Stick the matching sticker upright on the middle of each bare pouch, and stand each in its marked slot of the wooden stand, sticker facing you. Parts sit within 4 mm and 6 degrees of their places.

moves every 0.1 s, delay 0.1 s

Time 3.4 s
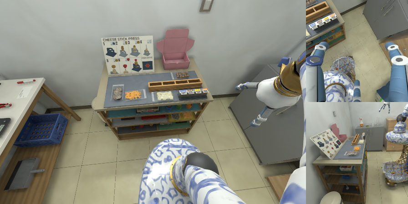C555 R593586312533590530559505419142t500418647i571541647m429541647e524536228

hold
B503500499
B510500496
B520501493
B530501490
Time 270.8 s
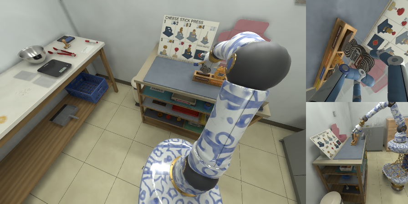C555 R586619409523574563526433570062t500528602i539522647m461522647e548538298

hold
hold
hold
hold
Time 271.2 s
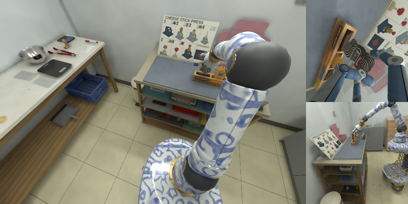C555 R586619409523574563526433570062t500528602i539522647m461522647e548538298

hold
hold
hold
hold
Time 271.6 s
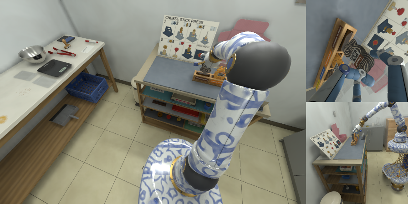C555 R586619409523574563526433570062t500528602i539522647m461522647e548538298

hold
hold
hold
hold
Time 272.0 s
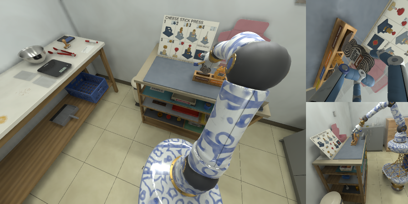C555 R586619409523574563526433570062t500528602i539522647m461522647e548538298

hold
hold
hold
hold
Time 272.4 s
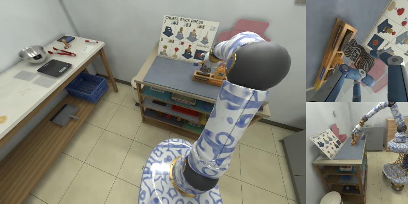C555 R586619409523574563526433570062t500528602i539522647m461522647e548538298

hold
hold
hold
hold
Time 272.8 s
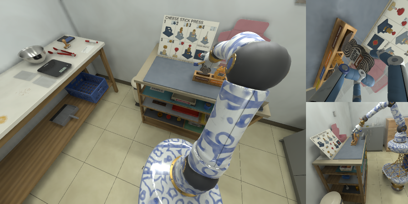C555 R586619409523574563526433570062t500528602i539522647m461522647e548538298

hold
hold
hold
hold
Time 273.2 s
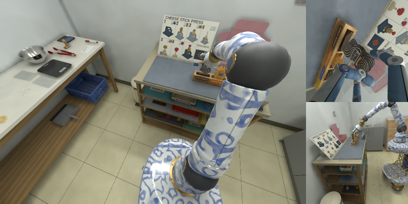C555 R586619409523574563526433570062t500528602i539522647m461522647e548538298

hold
hold
hold
hold
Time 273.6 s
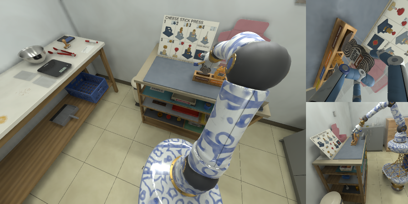C555 R586619409523574563526433570062t500528602i539522647m461522647e548538298

hold
hold
hold
hold
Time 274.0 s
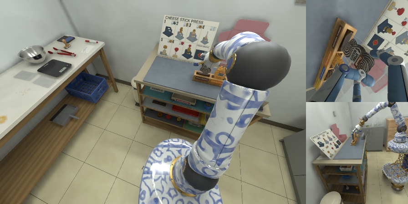C555 R586619409523574563526433570062t500528602i539522647m461522647e548538298

hold
hold
hold
hold
hold
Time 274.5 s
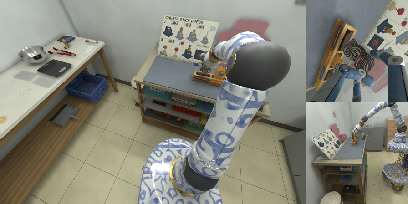C555 R586619409523574563526433570062t500528602i539522647m461522647e548538298

hold
hold
hold
hold
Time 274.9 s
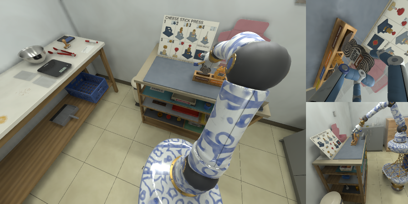C555 R586619409523574563526433570062t500528602i539522647m461522647e548538298

hold
hold
hold
hold
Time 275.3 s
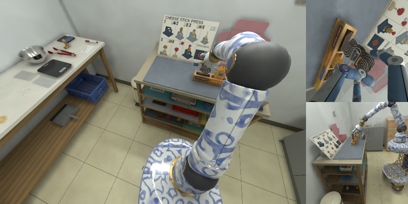C555 R586619409523574563526433570062t500528602i539522647m461522647e548538298

hold
hold
hold
hold
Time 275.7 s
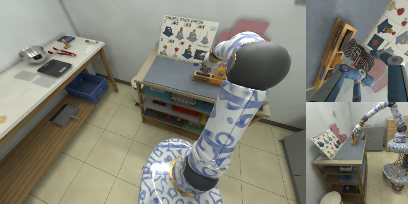C555 R586619409523574563526433570062t500528602i539522647m461522647e548538298

hold
hold
hold
hold
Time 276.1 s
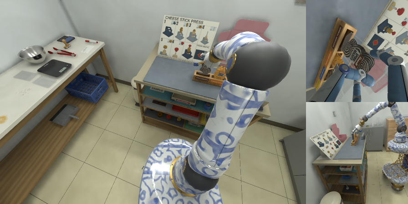C555 R586619409523574563526433570062t500528602i539522647m461522647e548538298

hold
hold
hold
hold
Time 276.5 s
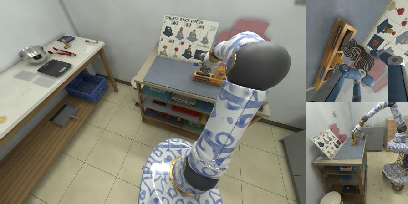C555 R586619409523574563526433570062t500528602i539522647m461522647e548538298

hold
hold
hold
hold
hold
